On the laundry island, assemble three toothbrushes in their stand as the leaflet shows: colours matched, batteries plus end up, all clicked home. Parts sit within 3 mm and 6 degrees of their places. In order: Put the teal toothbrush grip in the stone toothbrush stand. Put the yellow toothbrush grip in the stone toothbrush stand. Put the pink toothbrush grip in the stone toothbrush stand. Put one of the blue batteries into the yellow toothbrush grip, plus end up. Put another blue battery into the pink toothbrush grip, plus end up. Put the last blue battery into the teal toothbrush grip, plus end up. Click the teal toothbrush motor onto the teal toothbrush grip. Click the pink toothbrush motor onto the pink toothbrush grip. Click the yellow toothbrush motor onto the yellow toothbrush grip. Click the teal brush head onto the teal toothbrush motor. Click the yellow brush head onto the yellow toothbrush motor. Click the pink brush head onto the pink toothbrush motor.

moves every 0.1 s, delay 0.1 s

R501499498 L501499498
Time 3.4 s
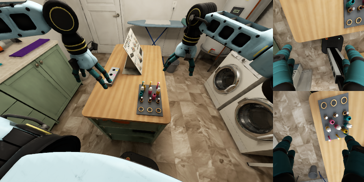C551 R555576348500600500404500529112t519434631i519566631m481566631r481434631e584532278 L453571322500600500596500471112t519566631i519434631m481434631r481566631e392517276 E517551

B499501497
B498504490
B496507479
B494511468
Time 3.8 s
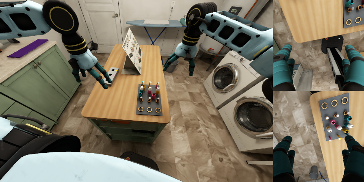C551 R555576348500600500404500529112t519434631i519566631m481566631r481434631e584532278 L453571322500600500596500471112t519566631i519434631m481434631r481566631e391517276 E517551

B492515458
B490519449
L499500499 B489522440
B488524433
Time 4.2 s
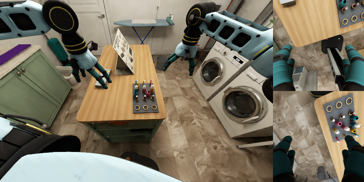C551 R555576348500600500404500529112t519434631i519566631m481566631r481434631e584532278 L453571322500600500596500471112t519566631i519434631m481434631r481566631e391517276 E517551

R500500499 B487526427
B486528423
B486529420
B486530418
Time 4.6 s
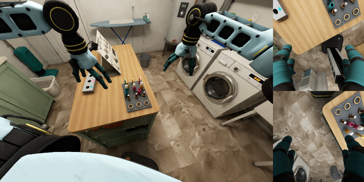C551 R555576348500600500404500529112t519434631i519566631m481566631r481434631e584532278 L453571322500600500596500471112t519566631i519434631m481434631r481566631e392517277 E517551

B485530417
B485530418
B486528422
B487527426
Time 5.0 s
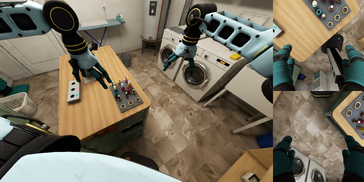C551 R555576348500600500404500529112t519434631i519566631m481566631r481434631e584532278 L454571322500600500596500471112t519566631i519434631m481434631r481566631e392517277 E517551

B488525431
B489522438
B490519446
B491516455
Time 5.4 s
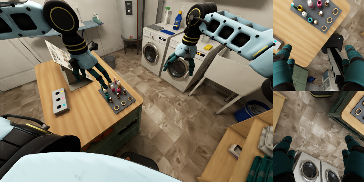C551 R555576348500600500404500529112t519434631i519566631m481566631r481434631e585532278 L454571322500600500596500471112t519566631i519434631m481434631r481566631e392517277 E517551

B493513465
B495509475
B497505486
hold
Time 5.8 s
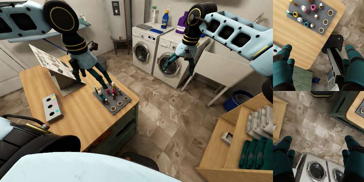C551 R555576348500600500404500529112t519434631i519566631m481566631r481434631e585532278 L454571322500600500596500471112t519566631i519434631m481434631r481566631e392517277 E517551

hold
hold
hold
hold
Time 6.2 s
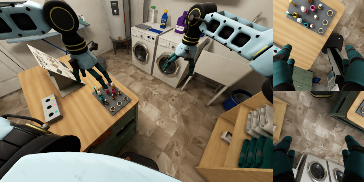C551 R555576348500600500404500529112t519434631i519566631m481566631r481434631e584532278 L453571322500600500596500471112t519566631i519434631m481434631r481566631e392517276 E517551

E507499
E529496
E561492
E594488
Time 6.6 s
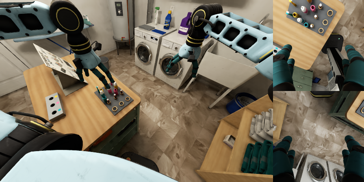C550 R566576342500600500408500538112t519434631i519566631m481566631r481434631e588532269 L462571326500600500592500462112t519566631i519434631m481434631r481566631e397517286 E522550

E616485
E621485
E608486
E578490
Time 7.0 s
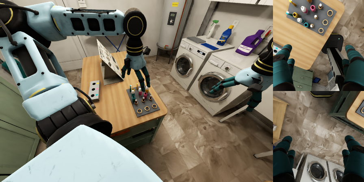C547 R610577298500600500436500577112t519434631i519566631m481566631r481434631e596534223 L511572332500600500564500423112t519566631i519434631m481434631r481566631e434518327 E550547

hold
hold
hold
hold
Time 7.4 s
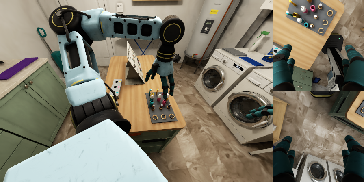C546 R619578280500600500448500586112t519434631i519566631m481566631r481434631e594534209 L526573329500600500552500414112t519566631i519434631m481434631r481566631e450519336 E559545

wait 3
Lt500494500i500501499m500501499r500499499
Lt500483504i500511503m500503500r500497500
Lt500476504i500515504m500504500r500496500
Lt500476503i500515504m500506501r500494501
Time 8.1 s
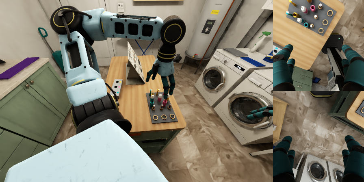C546 R619578280500600500449500586112t519434631i519566631m481566631r481434631e594534208 L526573329500600500552500414093t519551634i519442633m481437631r481563631e450519336 E559545

Lt500483500i500515503m500506501r500494501
Lt500488498i500513502m500506501r500494501
Lt500490497i500510501m500506501r500494501
Lt500492497i500507500m500505501r500495501
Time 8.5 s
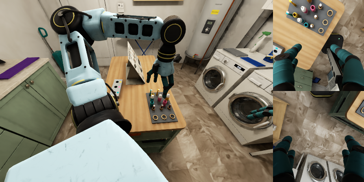C546 R619578280500600500449500586112t519434631i519566631m481566631r481434631e594534208 L526573329500600500552500414058t519531633i519457636m481443632r481557632e450519336 E559545

Lt500495498i500505499m500505500r500495500
Li500504499m500504500r500496500
Li500504499m500504500r500496500
Li500505499m500504500r500496500
Li500505499m500504500r500496500
